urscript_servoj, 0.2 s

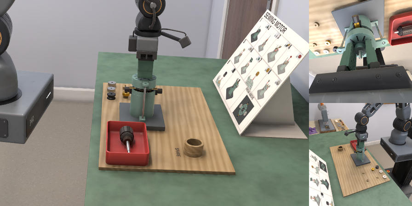R joints -14 16 116 1 47 9, 448 96 950, 1 1 -100, 8 -100 -1, 23. Torso joints 482. Base. Camera 505 -1205 1409, -2 92 -39, 99 5 8
servoj([-0.2387, 0.2852, 2.0186, 0.0089, 0.8265, 0.1552])
rq_move(192)
set_torso([0.482])
set_base([0.000, 0.000, 0.0000])

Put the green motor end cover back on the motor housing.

servoj([-0.2367, 0.2972, 2.0199, 0.0094, 0.8134, 0.1527])
rq_move(215)
set_base([0.000, 0.000, 0.0002])
